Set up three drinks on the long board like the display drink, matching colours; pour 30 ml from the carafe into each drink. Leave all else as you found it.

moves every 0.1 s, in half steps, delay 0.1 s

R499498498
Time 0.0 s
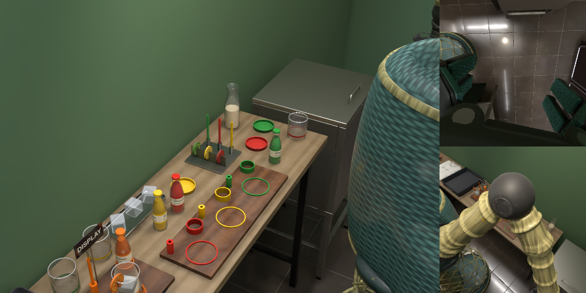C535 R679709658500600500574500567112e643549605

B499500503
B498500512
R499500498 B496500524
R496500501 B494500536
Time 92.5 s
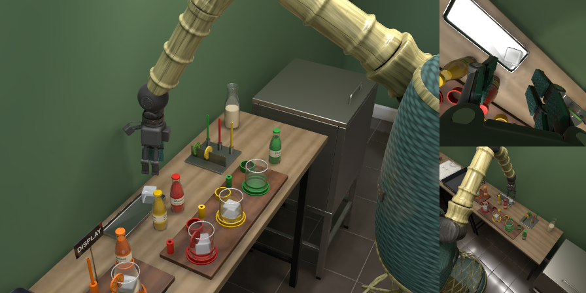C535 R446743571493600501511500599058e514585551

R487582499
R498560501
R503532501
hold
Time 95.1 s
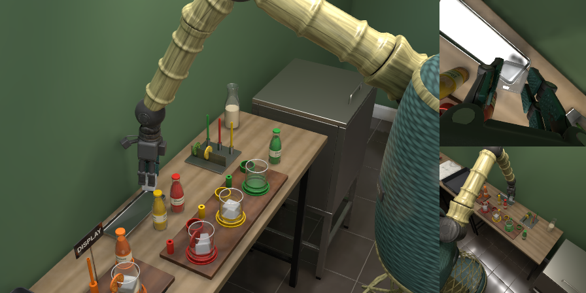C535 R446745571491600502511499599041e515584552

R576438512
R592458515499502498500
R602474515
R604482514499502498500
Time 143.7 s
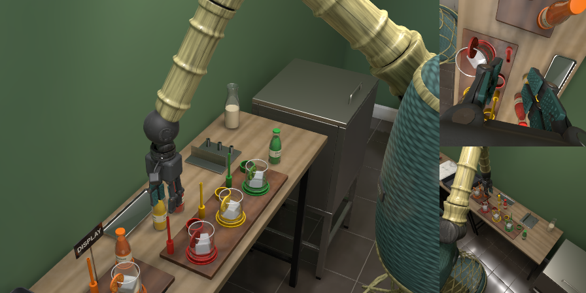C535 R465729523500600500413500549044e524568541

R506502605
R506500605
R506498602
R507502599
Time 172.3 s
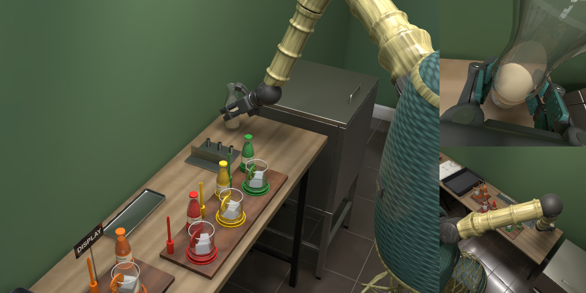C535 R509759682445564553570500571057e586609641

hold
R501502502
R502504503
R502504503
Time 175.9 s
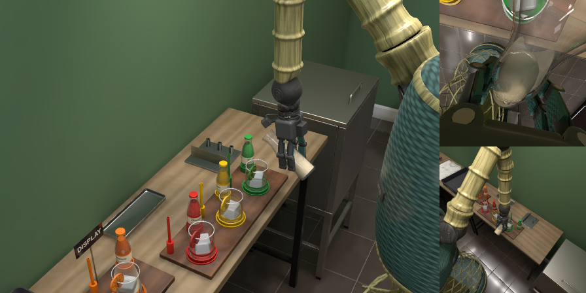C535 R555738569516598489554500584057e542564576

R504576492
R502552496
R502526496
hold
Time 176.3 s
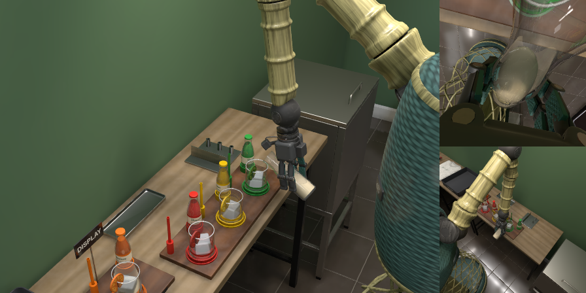C535 R556753568517598488554501584057e534578584

hold
hold
hold
hold
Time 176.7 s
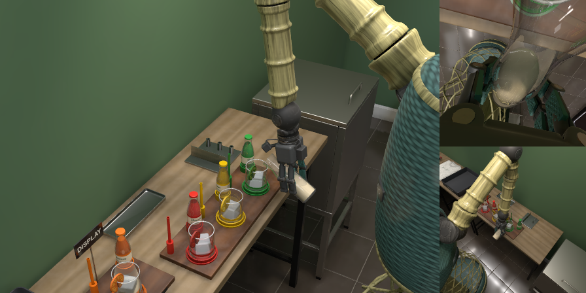C535 R556753568517598488554501584057e534578584

hold
hold
hold
hold
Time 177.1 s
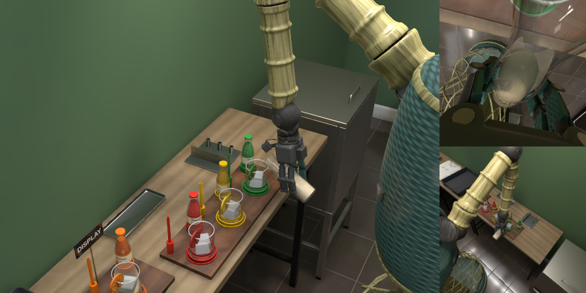C535 R556753568517598488554501584057e534577584

hold
hold
hold
R499494498497500495500
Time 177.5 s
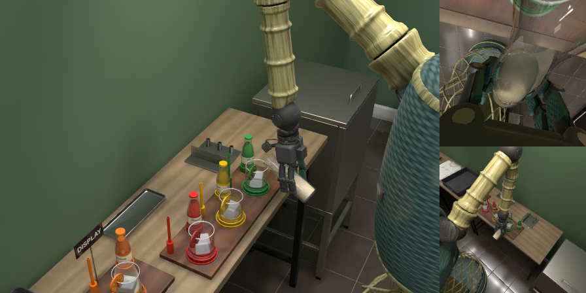C535 R556753568517598488554501584057e534577584

R498488497492500488500
R496486498489500483500
R496486501489500481500e481500465
R495488503489500481500e476504465
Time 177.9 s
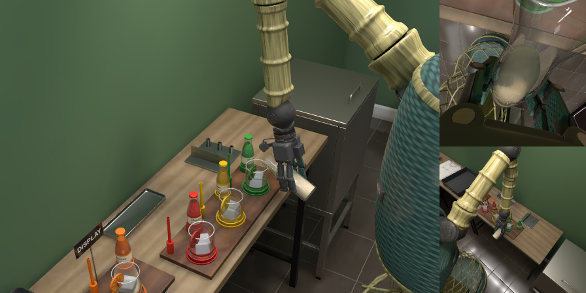C535 R556751567525595482555501584057e532577578

R497488502488500482500e479506473
R498486501489500483500e485506478
R500484500490500485500
R500482500491500487500
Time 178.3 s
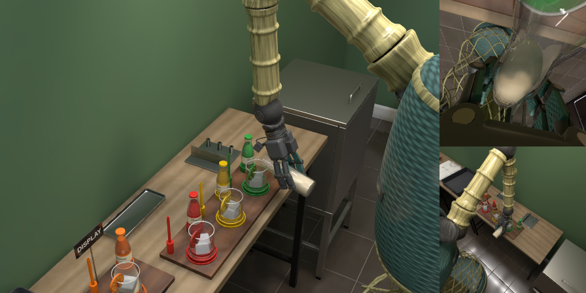C535 R555749568538589474555501584057e528578574

R499484498494500487500
R499488498495500489500
R500490500496500493500
hold
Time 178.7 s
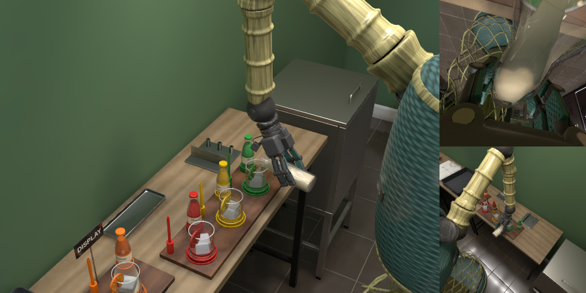C535 R555746568545584470555500584057e527578571

hold
hold
hold
R499498498
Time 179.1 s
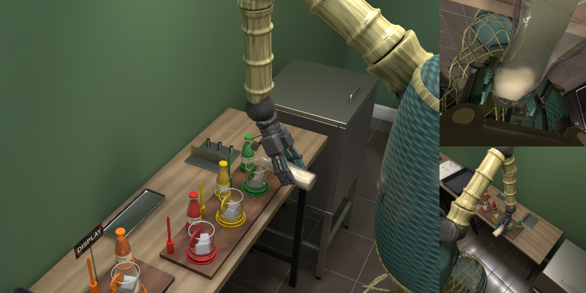C535 R555746568546584469555501584057e527578572

hold
hold
hold
R499500498501500502500
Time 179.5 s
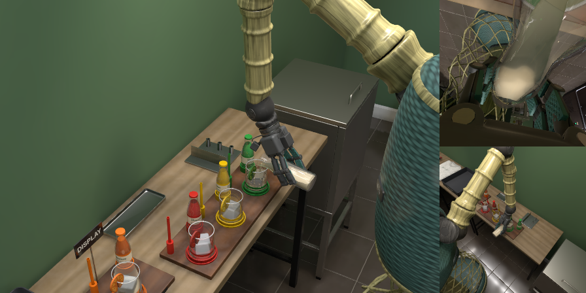C535 R555746568546584469555501584057e527578572

R501502497503500505500
R502508499506500508500
R502512499509500513500
R502510499511500517500
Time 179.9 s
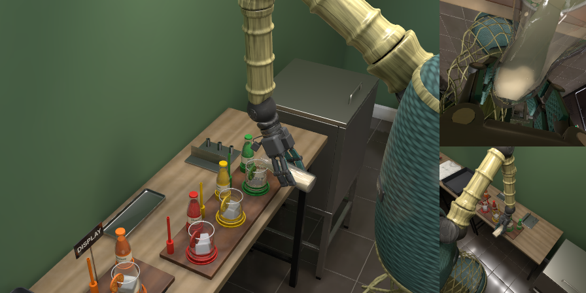C535 R555748568542587472555501584057e528578573

R505508497512500518500
R504508495512500518500
R506506494511500517500
R505504497508500516500
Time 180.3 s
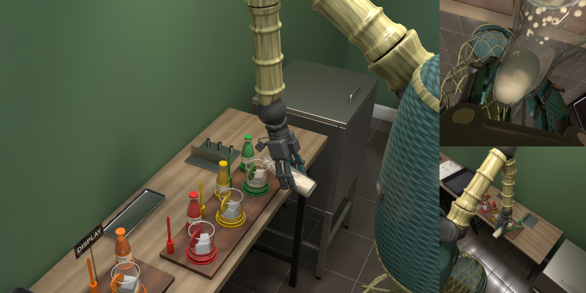C535 R556750567529594480555500584057e531576577

R503504498507500514500
R502502499506500508500
R500500500503500505500
hold
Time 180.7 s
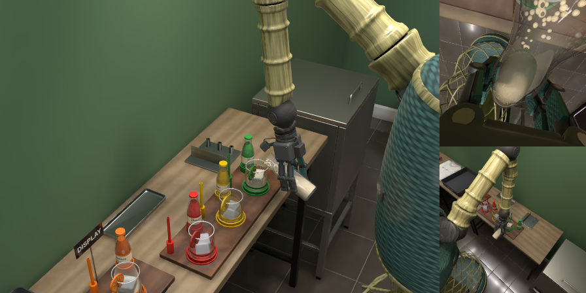C535 R556751567521597485555501584057e534576581

R501496497
hold
hold
hold
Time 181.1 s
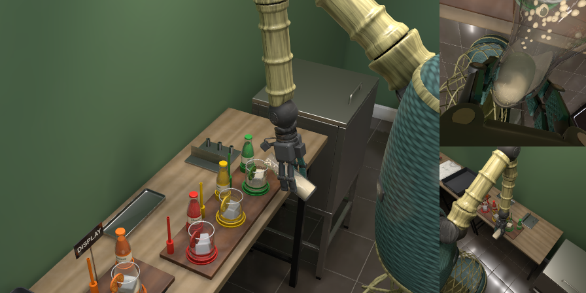C535 R556751567521597485555501584057e534576581

hold
hold
hold
hold
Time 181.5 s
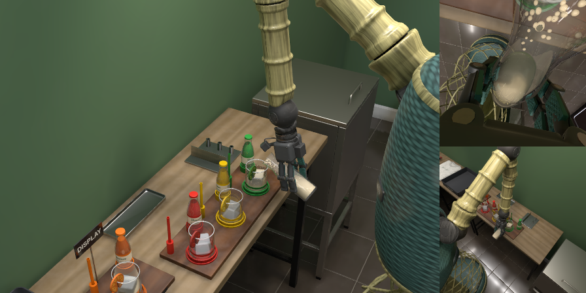C535 R556751567521597485555501584057e534576581

R489498481500494500500
R475498459500484500500
R461498439502476499500
R454498425502472499500
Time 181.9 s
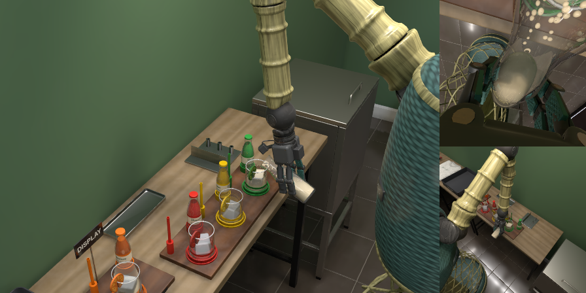C535 R553752562522597487548501588057e528576570

R453498420500470500500
R455496427498470501500
R462496441498476501500
R471498454498482501500
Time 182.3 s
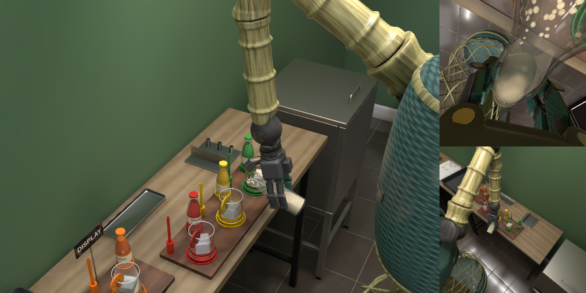C535 R543751545524597493527500596057e520576547

R485498474498490501500
hold
hold
hold
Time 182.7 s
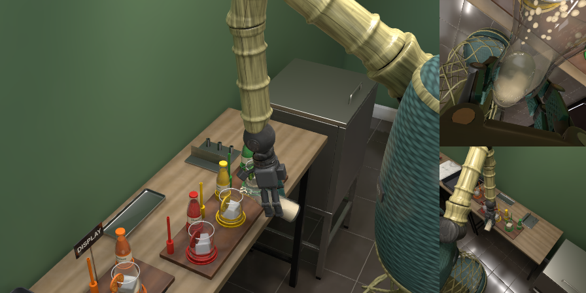C535 R540752541524597494521501598057e519576544

hold
hold
R498494501500500493500
R497492502498500487500
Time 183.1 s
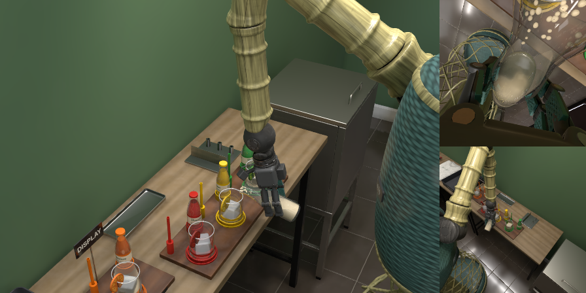C535 R540751541525597494521501598057e519576543

R494490502497500481500
R493488500495500479500
R493488500495500479500
R496488501497500481500
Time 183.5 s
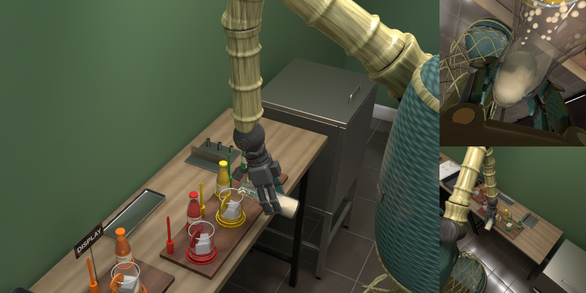C535 R539749541539592491521501598057e517577537

R496486501497500481500
R497484499497500481500
R500484500496500483500e493508483
R500486500497500485500
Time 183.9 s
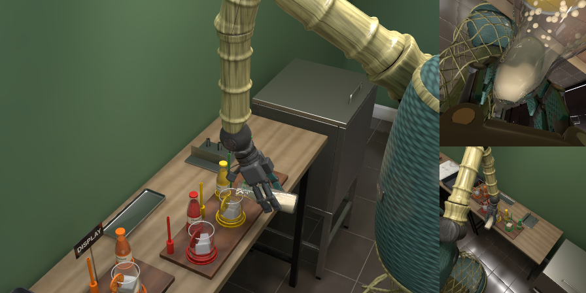C535 R538747541551585489521500598057e516578534

R500486500497500488500
R497488499499500491500
R500492500499500496500
hold
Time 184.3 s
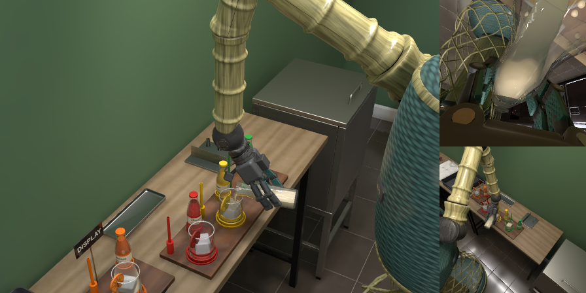C535 R538744542558580487521500598057e515579532

hold
hold
hold
hold
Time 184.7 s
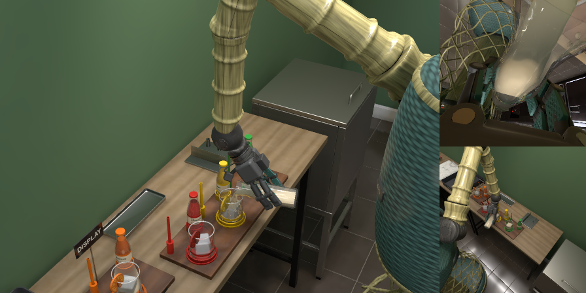C535 R538744542558580487521500598057e515579532

hold
hold
R500500500501500502500
R500504500501500504500
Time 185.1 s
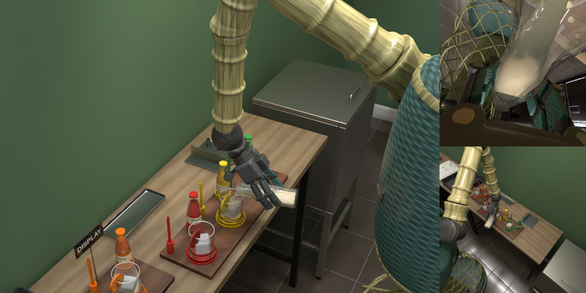C535 R538744542558580487521500598057e515579532

R501508497502500511500
R502512499503500515500
R504512499503500519500
R506510498506500523500
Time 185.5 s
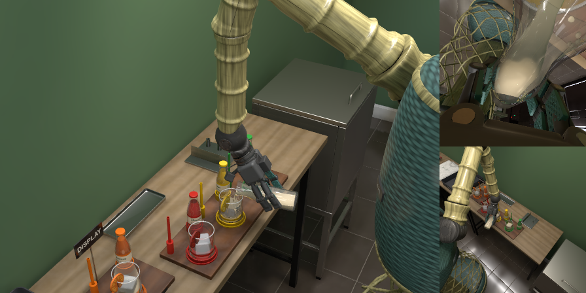C535 R538747542551585489521500598057e516578534

R508508497506500523500
R508506497505500521500
R506506498503500519500
R503504498503500515500
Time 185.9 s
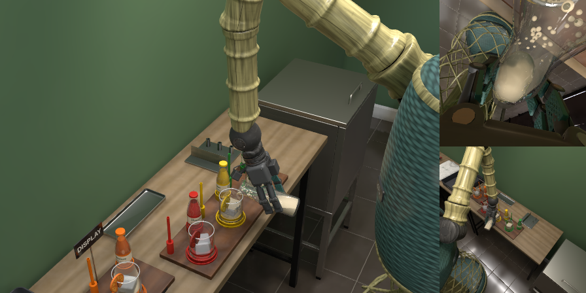C535 R540749541536593492521500598057e518575539

R502502499502500511500
hold
R502500499499500503500
hold
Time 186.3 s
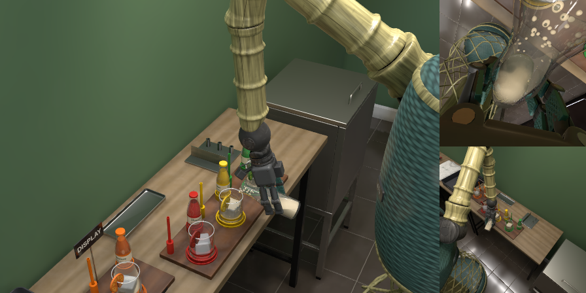C535 R540750541529595493521500598057e519575541

R502498499500500500500
hold
hold
hold
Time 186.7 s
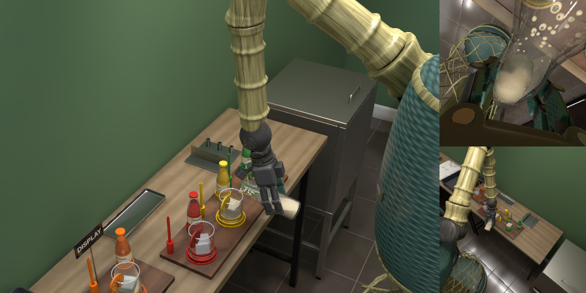C535 R540750541529595493521501598057e519575541

hold
hold
hold
hold
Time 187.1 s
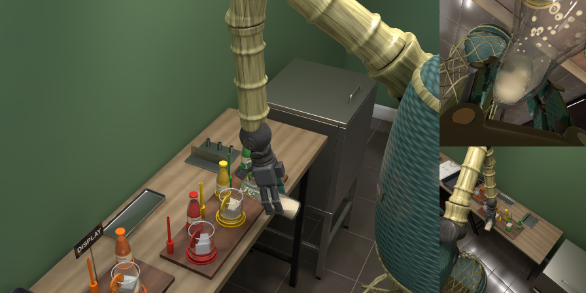C535 R540750541529595493521501598057e519575541

hold
R500498500
hold
hold
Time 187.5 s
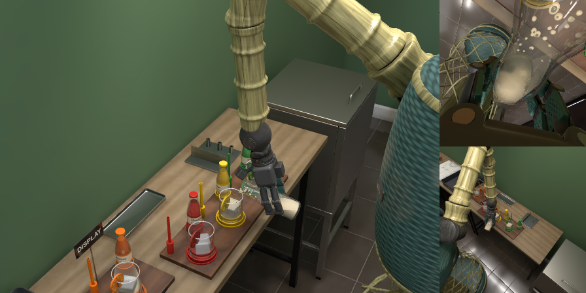C535 R540750541529595493521501598057e519575541

hold
hold
hold
hold
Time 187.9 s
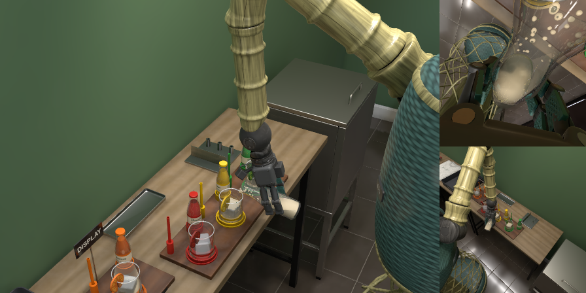C535 R540750541529595493521501598057e519575541

hold
hold
hold
R486498476500498500500
